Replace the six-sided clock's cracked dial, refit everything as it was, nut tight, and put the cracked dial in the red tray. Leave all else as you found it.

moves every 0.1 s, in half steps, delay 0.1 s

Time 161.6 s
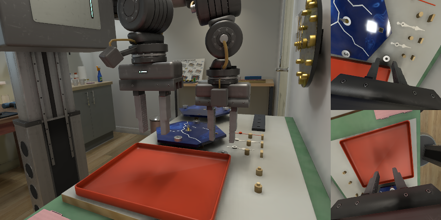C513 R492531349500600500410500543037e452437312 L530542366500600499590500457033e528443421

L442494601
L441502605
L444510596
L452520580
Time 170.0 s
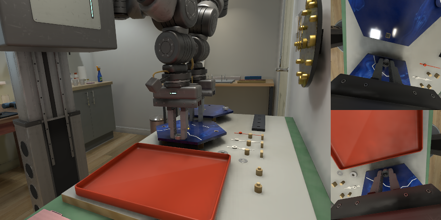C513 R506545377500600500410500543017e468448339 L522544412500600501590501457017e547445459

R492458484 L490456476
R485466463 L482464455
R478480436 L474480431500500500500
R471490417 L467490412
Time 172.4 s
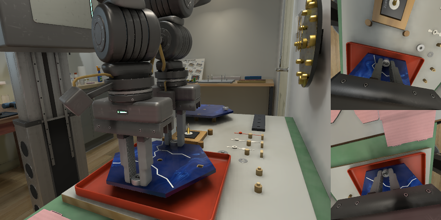C513 R486544326500600499409500542017e440444301 L503543362500600500591500459019e521448413

R502528506 L498526501
R503524503e506512506 L500524500
R503520501e504508505 L500520500e497508499
R500514500e501506502 L499516503e497504499
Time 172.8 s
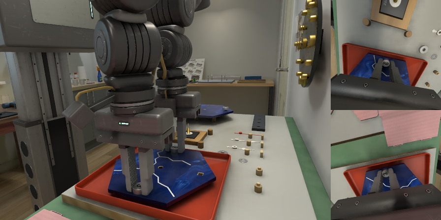C513 R487548327500600500409500542017e441447302 L503548362500600500591500459019e520451413

R500508500 L499508503
hold
hold
L501502502500502500500
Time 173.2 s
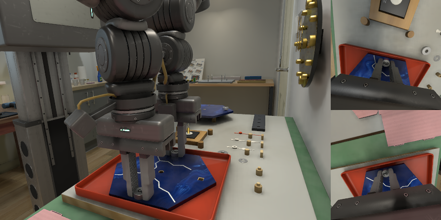C513 R487550327500600500409500542017e441448303 L503549362500600500591500459019e520451413

L500502500500502500517
hold
hold
hold
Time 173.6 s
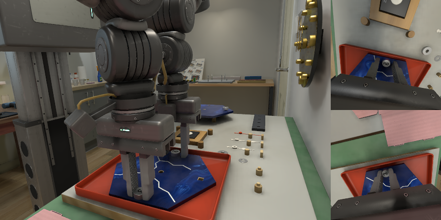C513 R487550327500600500409500542017e441448303 L503550362500600500591500459036e520451413

L501498502
L500494500
L499488498498500501500
L493490481491500503500
L485494463480500509500
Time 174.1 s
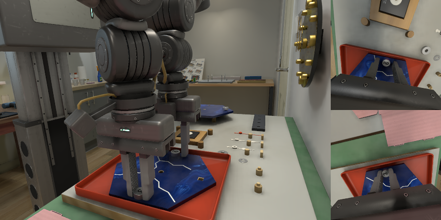C513 R487550327500600500409500542017e441448303 L502549362500600499591500458036e520451413

L474498437465500516500
L466496421456500520500
L469494428460500518500
L477496447469500513500
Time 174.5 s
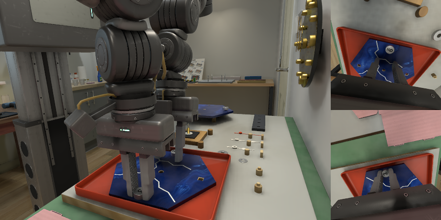C513 R487550327500600500409500542017e441448303 L498548352490597480591500458036e524454418

L490502472482500508500
L494512489
L499522498
L500530500e492516496
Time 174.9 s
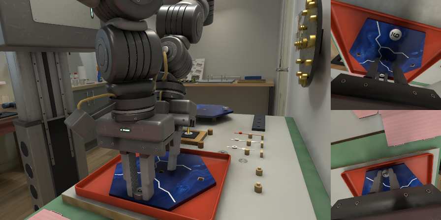C513 R487550327500600500409500542017e441448303 L495548345484593466591500458036e526459421

R500498500 L501526502e495510498
R500494500
R500492500
hold
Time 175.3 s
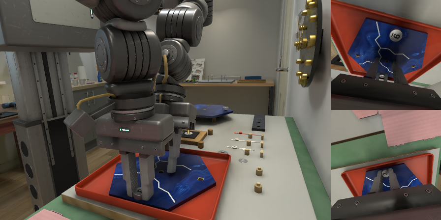C513 R486550327500600499409500542017e441448303 L494549344484592465591500458036e526459421

R500490500
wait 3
L503530501
R502490499500496500500 L503534501502498499500
R502490499500480500500
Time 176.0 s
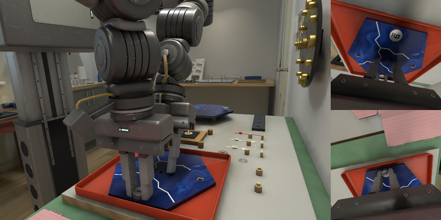C513 R486550327500600499409501542017e441448303 L494549344484592465591500458036e526459421

R502488499503472501500
R502488499503508501500
R502488499503548501500
R502488499500516500500
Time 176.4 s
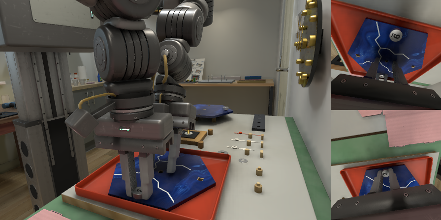C513 R486550327500600499408501540017e441448302 L494549344484592465591500458036e526459421

R502490499501464502500e505478502
R502490499501486502500
R502490499503536501500
R502490499502514499500
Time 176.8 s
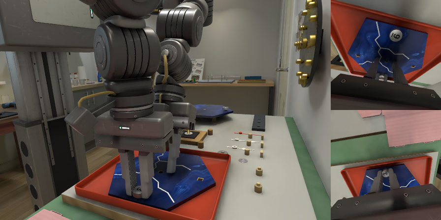C513 R486549327500600499409500541017e441447303 L494549344483592465591500458036e526459421

R502492499503460501500
R502492499501466502500
R504494499501508502500
R503502497500524500500
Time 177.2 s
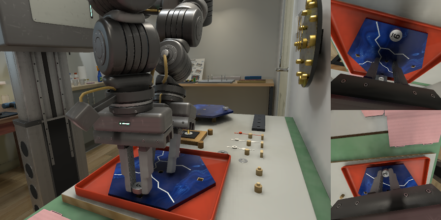C513 R486548327500600500406500533017e441447302 L494549344484592465591500458036e525459421

hold
hold
hold
hold
hold
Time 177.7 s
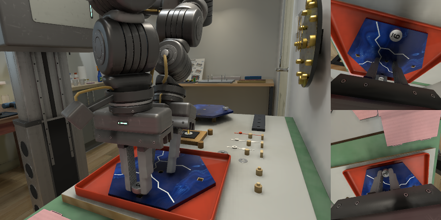C513 R486548327500600500409501541017e441447302 L494549344484592465591500458036e525459421

R504504494
R507506491
hold
hold
hold
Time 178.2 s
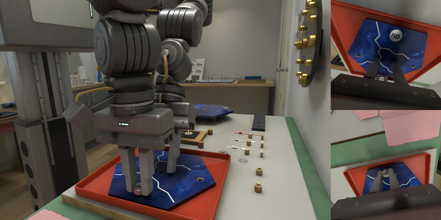C513 R487548327500600500409500541017e441448302 L494549344484592465591500458036e525459421

R503496497
R503488497 L503530501
R505482496 L503512501
R503484497 L503494503504498499500
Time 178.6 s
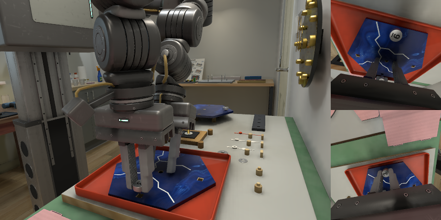C513 R487546327500600500409501541017e441447302 L494549344484592465591500458036e525459421

R505490502504492499500e494484496 L507490514509498497500
R506496511508482493500e490490491 L512492530516498492500
R508500523512466485500 L520498552527500486500
R510504528515452478500 L526502567536500483500
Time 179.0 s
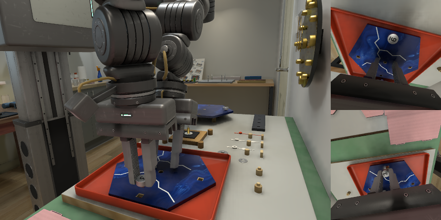C513 R488545327503600503406502534017e440444301 L496548348487595472591500459036e526457420

R515504531517442471500 L530500568541500484500
R516506535518436466500 L527504560537500485500
R518504538515436463500 L519506542526500489500
R518504538511436460500 L510510524514500493500
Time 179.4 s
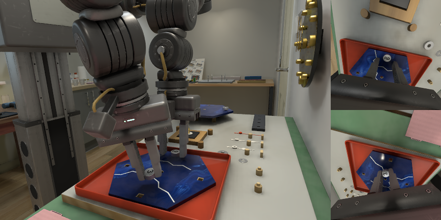C513 R491545334519596518402520495017e433446296 L502548360498600496591500458036e522452415

R518502540508438457500e464522481 L504508511
R517502536508440455500e464522483 L501504504502500499464
R516502535506446456500
R514500529503452459500
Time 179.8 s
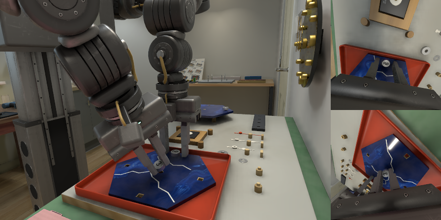C513 R495546341535587535422547459017e426450292 L503549363500600500591500459030e520452413

R510500522501466468500
R505500515500478477500
R503506509500490489500
R501512504501496496500
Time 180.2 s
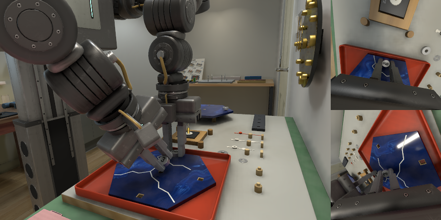C513 R497546345543579544444561444017e421455291 L503549362500600500591500458019e520452413

R500520500
R500526500
R498522501
hold
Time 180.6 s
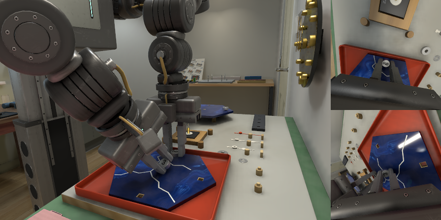C513 R497547346544578545445563444017e421457291 L503549363500600500591500459019e520452413

hold
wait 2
L499496498
L500492500
L500490500
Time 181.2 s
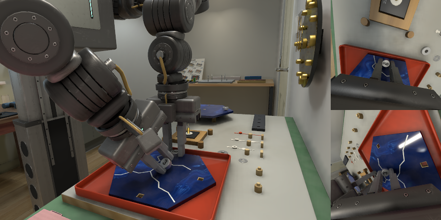C513 R497547346544578545446563444019e421457291 L503549363500600500591500459019e520452413

hold
L499488498
Le499484496
hold
hold
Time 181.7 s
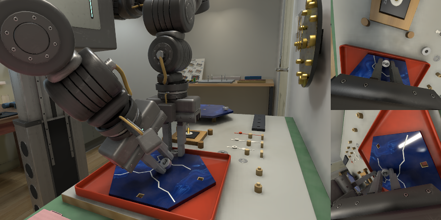C513 R497547346544578545446563444019e421457291 L503549363500600500591500459019e520452413

hold
R497530499
R499532498 L499490498500498500500
R499534498 L499488498500482500500
L501486497501472502500
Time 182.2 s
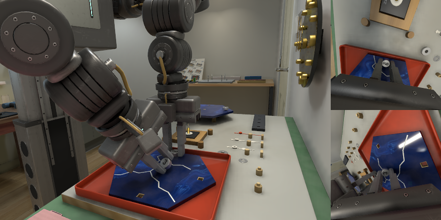C513 R497547346544578545446563445019e421457291 L503549363501600500591500459019e520451413

L501488497501510502500
L501490497501550502500
L501492497501516502500
L503498497501464502500
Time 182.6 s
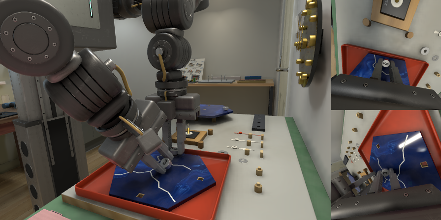C513 R497547346544578545446563445019e421457291 L502548363500600500589500454019e520450413

L505504496500486500500
L506504498500538500500e501484496
L504502499500514500500
R497534499497500503500 L503500497501460502500
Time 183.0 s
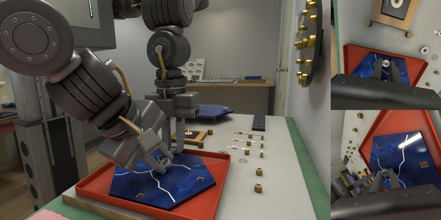C513 R497547346544578545446563444019e421457291 L502547363500600500589500454019e520450413

L505500496501466502500
L506502498500508500500
L506502498500524500500
hold
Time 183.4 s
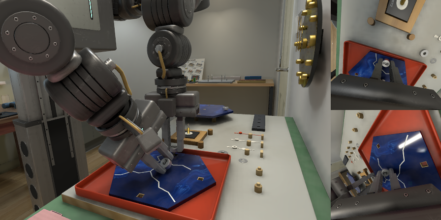C513 R497547346544578545446563444019e421458291 L502547363500600500593500464019e521451414

hold
hold
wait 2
L507504495
L508506493
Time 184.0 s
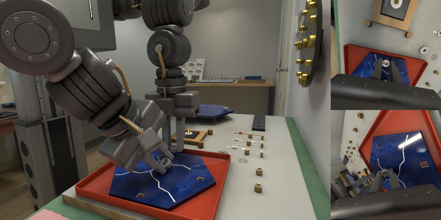C513 R497547346544578545446563444019e421458291 L502547363500600500591500459019e521450414

hold
hold
hold
L504486499
L504468499
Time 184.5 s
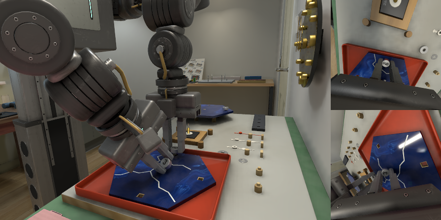C513 R497547346544578545446563444019e421458291 L503547362500600500591500459019e521450413

L505450502
R497530499 L503444516
R497516499 L500458549e536462536
R497500499 L497480582
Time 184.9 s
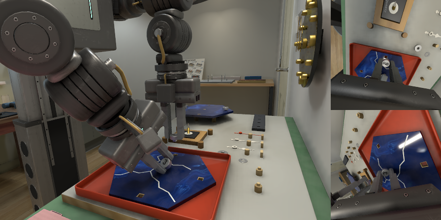C513 R497547346544578545446563444019e421458291 L503538364500600499591500459019e523445415

R497484499498502505500 L495496601
R496468501498506507500 L493500602
R489458506501522521500 L492498581
R482458510500540536500e530446507 L492500556
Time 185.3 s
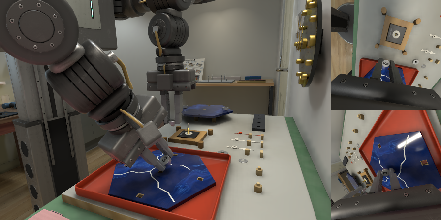C513 R497544346543580543443561444019e421454290 L502535381500600499591500459019e533442427

R479470514499552545500 L496500525
R479484514496558548500 L501502508
R479492512494564549500 L502502499
R475494513491566546500
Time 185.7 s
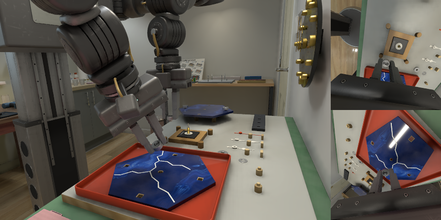C513 R493538348532590531415541468019e428446293 L501535389500600500591500459019e536442432

R476496515487568543500
R476498515484568539500e573476557
R477496514482566534500
R479496512480558528500
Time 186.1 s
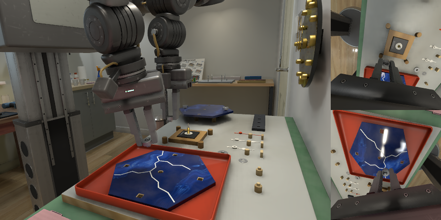C513 R488537351514598514401512510019e441441302 L501535389500600500591500459019e536442432

R484496508484546520500
R489500506489530512500
R494500502496516506500
hold
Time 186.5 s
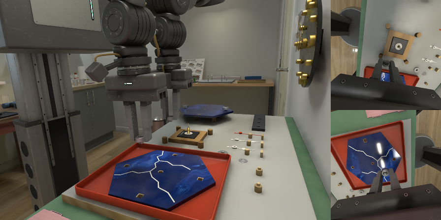C513 R485536353501600501409501541019e450439310 L502535389500600500591500459019e536443432

hold
hold
hold
hold
R498500501
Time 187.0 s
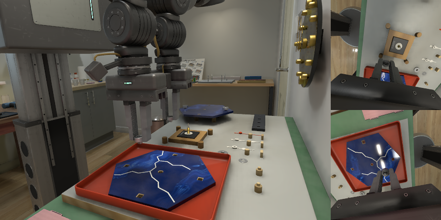C513 R485536353500600500410500543019e451439311 L502536389500600500591500459019e536443432

R497500503 L497498503
R496498506 L495498504
hold
hold
hold
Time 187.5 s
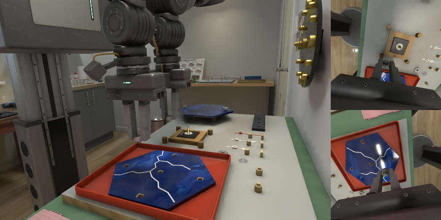C513 R484536354500600500410500543019e451439311 L501535389500600500591500459019e536443432

B500500502
B500500510
B500500525
B500500542
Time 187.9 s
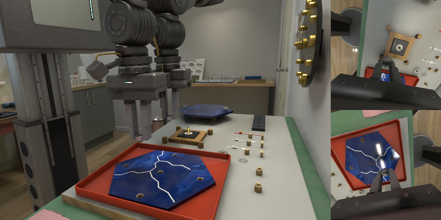C513 R486536355500600500409500541019e452439311 L502535390500600500592500460019e536443433

R502500506498500501500 L502500506 B500500555
B500500564
L501498504 B500500571
L501498502 B500500572
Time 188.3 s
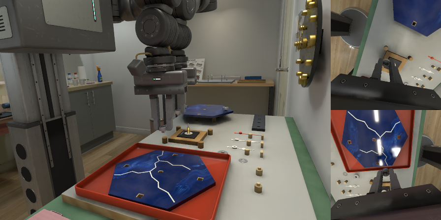C513 R498536370500600500403500526019e471439321 L508535408500600500597500476019e536443453

R500498500 B500500571
B500500566
B500500558
B501500545
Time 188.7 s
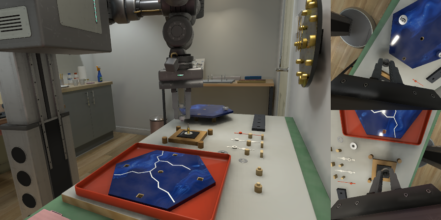C513 R510536391500600500400500506019e493439337 L512535430500600500600500496019e530442481

B501500530
R498500494 L498500494 B500500514
hold
hold
